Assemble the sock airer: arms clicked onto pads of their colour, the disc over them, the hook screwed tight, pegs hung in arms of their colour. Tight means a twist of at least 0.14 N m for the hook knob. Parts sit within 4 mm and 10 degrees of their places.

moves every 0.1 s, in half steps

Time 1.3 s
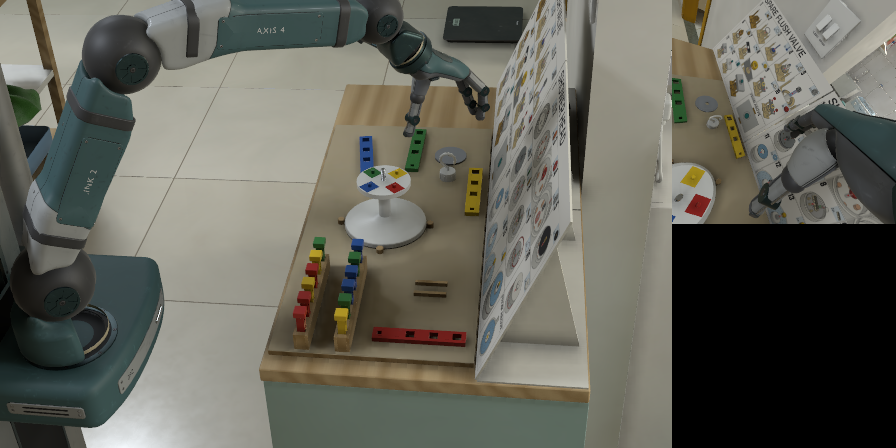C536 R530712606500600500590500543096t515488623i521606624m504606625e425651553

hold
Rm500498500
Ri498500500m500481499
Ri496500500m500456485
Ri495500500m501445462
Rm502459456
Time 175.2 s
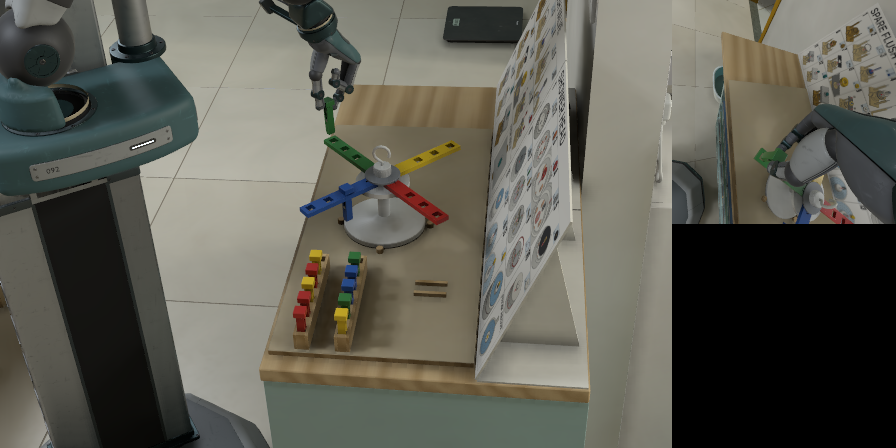C536 R485722642476595479580531552005t515532624i516559625m507545564e429593611

R504512498
R504510498
R504510498
R504510498500502500500
R501514498
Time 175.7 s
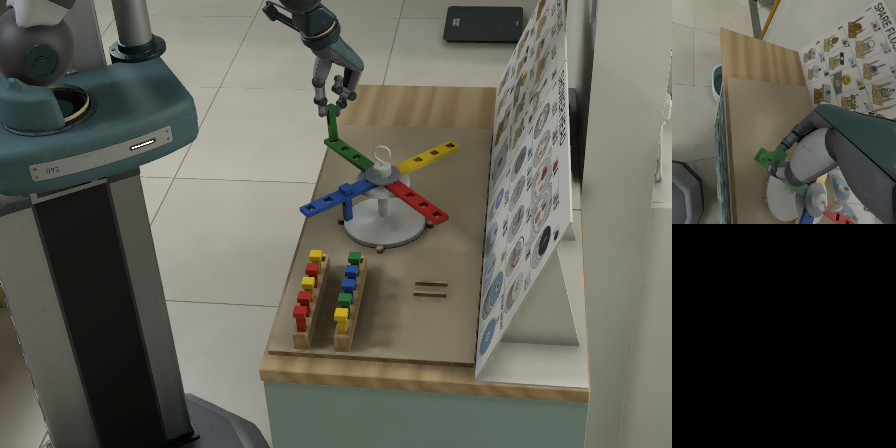C536 R486725642476595479580531551005t515532624i516559625m507545564e431595611

R500516500
R500524500
R500534500t502509498i501489496m500501499
R500538500
R498536499
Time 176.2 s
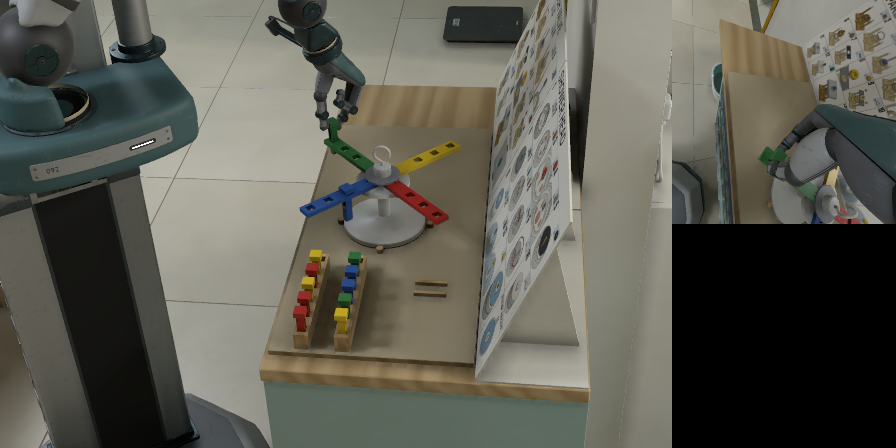C536 R486733642476595480580532551005t516531624i516558625m507545563e436599614

R498522499
hold
hold
hold
Rt501505499i501495499
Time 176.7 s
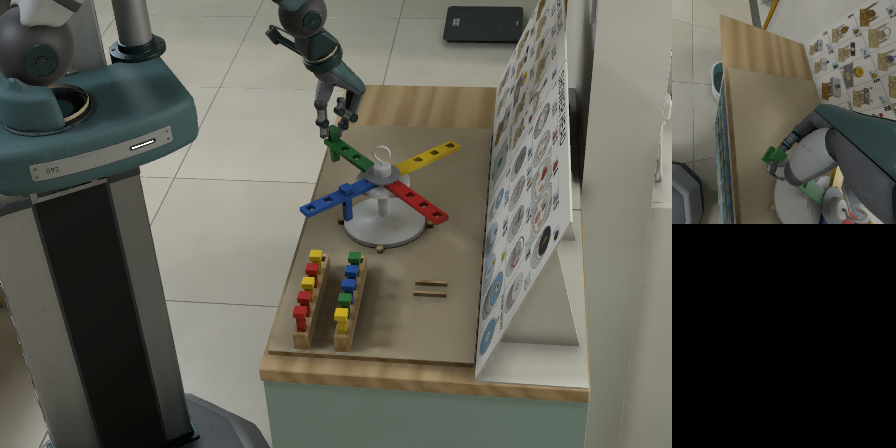C536 R486736642476595480580531551006t516531624i516558625m507546563e437601614

Rt500499500i500499500
Rt500498500i500502500
Rt500496500i500504500
Rt500494500i500508500m500500502
Rt499495500i499508500m500498507
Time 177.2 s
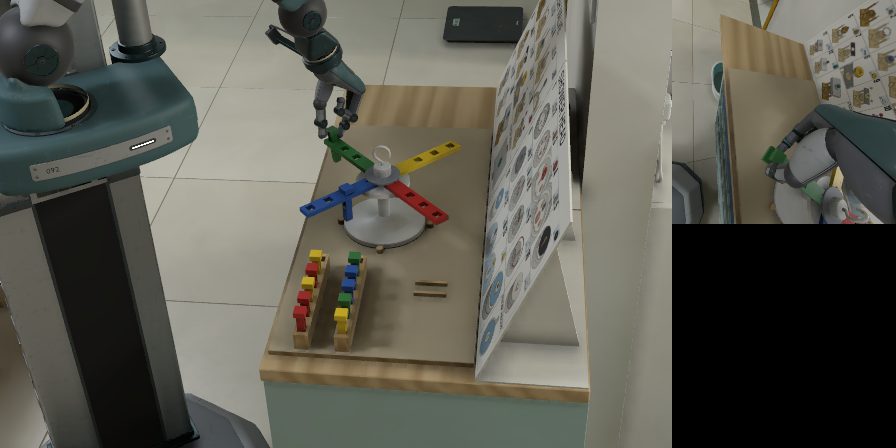C536 R486736642476595480580531551012t516527624i516563625m507546563e437601614

Rt499498500m500499505
Rm500499506
Rm500500505
Rm499500505
R500492500m499500502
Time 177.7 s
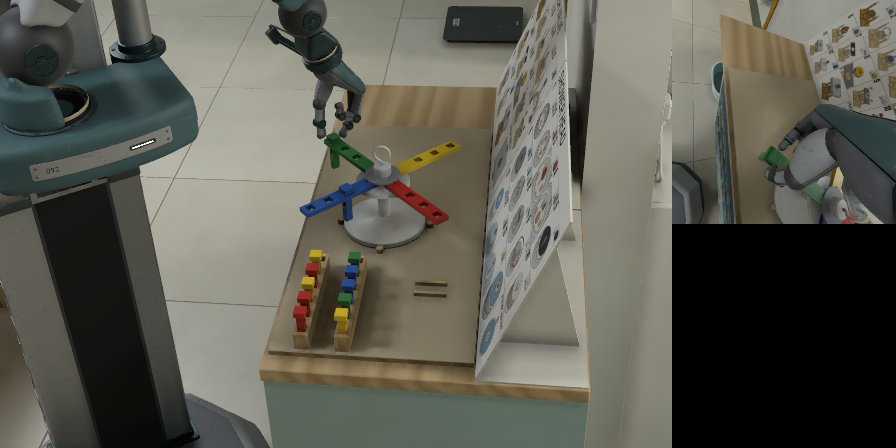C536 R486736642476595480580531551016t515525624i515568625m507544572e437601614

R500478500m500500502
R501464491500502500500m500500501
R502450478500506500500
R507450446499514502500
R512464404500526504500
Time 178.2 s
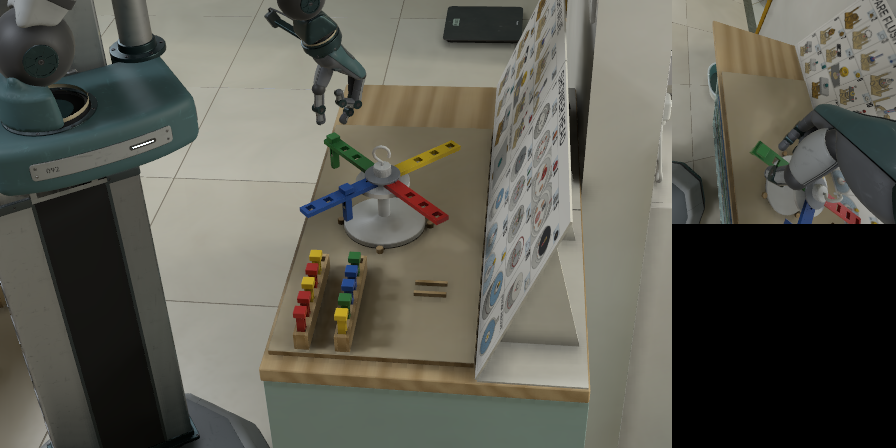C536 R487726636475595481583531547016t515525624i515569625m506544574e432595609

R516482374500536504500
R518492359500540504500
R518498352500542504500
R519500350500544504500
R517504349501542505500
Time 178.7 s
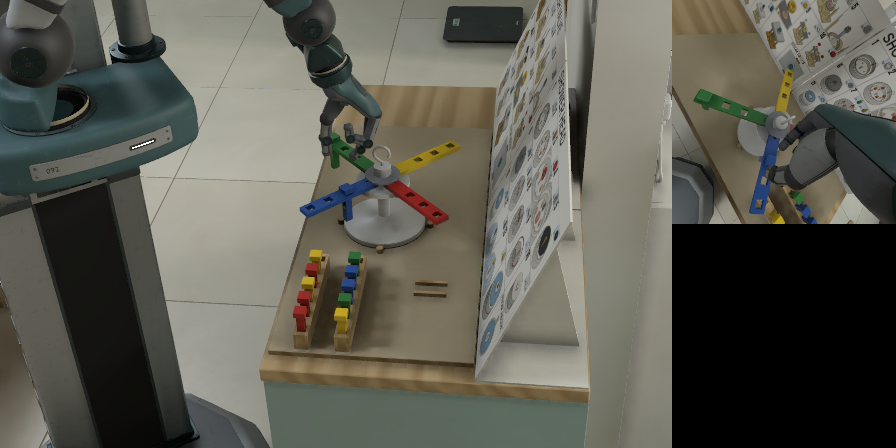C536 R491723602466594493593535514016t515525624i515569625m506544574e432592593

R517508349500542507500
R515526364500536504500
R511560390501528503500
R507586427500518500500
R501598463500508500500
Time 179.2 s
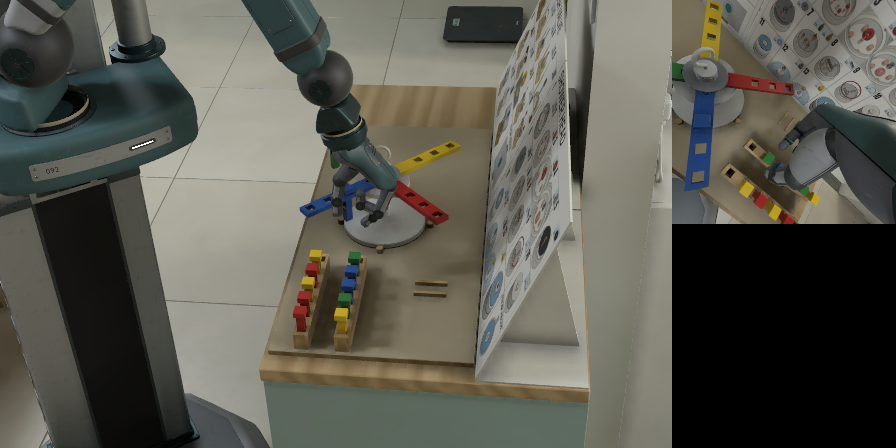C536 R494734573461592504591539487016t515525624i515569625m506544574e442600579

R499588486
R499568495
R499542497
hold
hold
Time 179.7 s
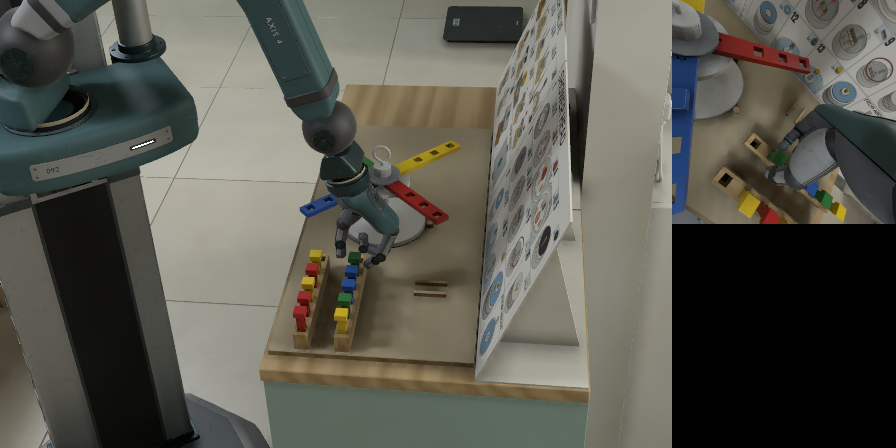C536 R494749571461592504591539487016t515525624i515569625m506544574e451610576

hold
R498500499
Rt500505500i500496500
hold
Rt500505500i500496500
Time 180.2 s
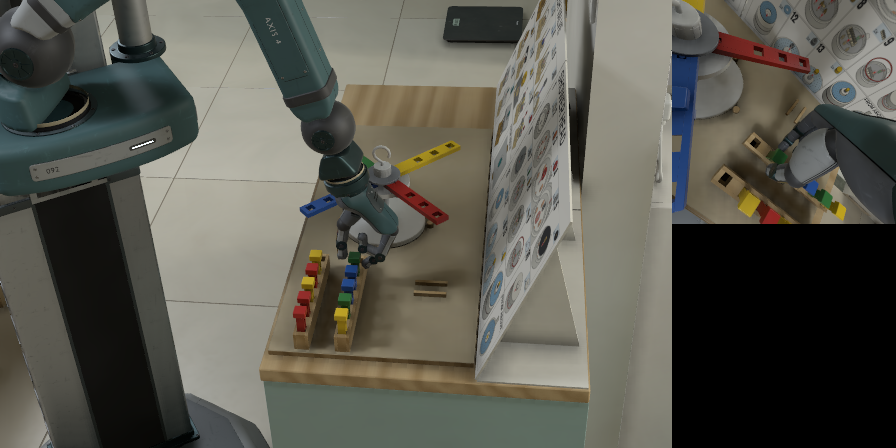C536 R494749571462592504591539487011t515529624i515566625m506544574e451610576

Rt500504500i500495500
Rt499504500
Rt500504500i501495500
Rt500501500i500499500
Rt501504499i501495499m500500499
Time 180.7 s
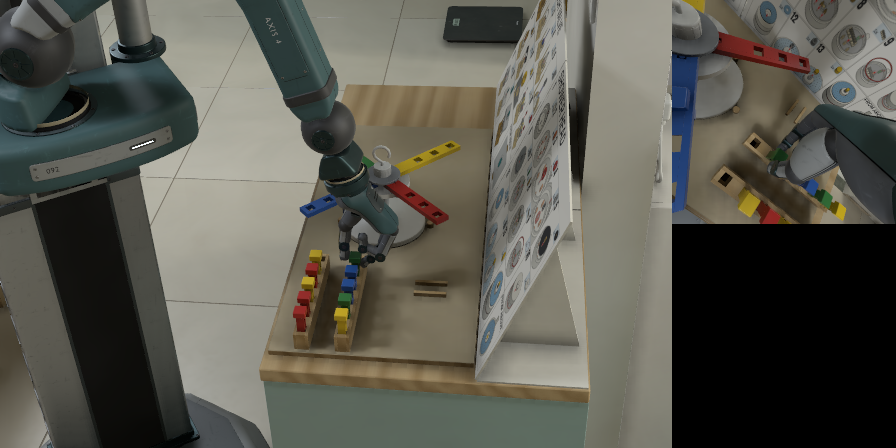C536 R494749571462592504591539487006t515532625i516562626m506544574e451610576

Rt501508497i501492497m500500497
Rt501510497i501490497
Rm500500497
Rt501510497i502490497m500500497
Rm500500497
